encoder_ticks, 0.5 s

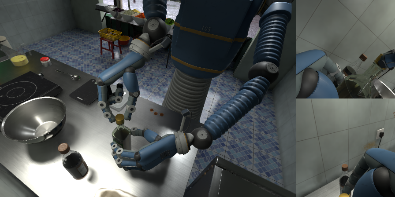R joints 125 -2 23 83 -99 -35 154, 917 -100 298, 40 33 -85, 63 -77 0, 10, tips 27 49 197, 29 101 200, 11 70 107, -19 66 95. L joints 63 9 101 35 -20 -28 -22, 920 -92 144, -7 -94 -34, -100 7 0, 55, tips 27 -36 197, 36 -117 200, 7 -117 199, -22 -116 194. Torso joints 462. Camera 1167 117 708, -64 -30 -71, -48 88 7
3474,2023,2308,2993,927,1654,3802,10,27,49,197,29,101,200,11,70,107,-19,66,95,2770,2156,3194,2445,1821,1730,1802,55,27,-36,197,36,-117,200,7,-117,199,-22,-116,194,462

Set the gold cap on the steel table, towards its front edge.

3470,2101,2239,2974,863,1981,3564,0,28,67,192,32,83,195,11,72,102,-19,68,90,2770,2155,3195,2443,1821,1728,1800,41,29,-71,188,36,-95,195,7,-108,197,-22,-113,193,462
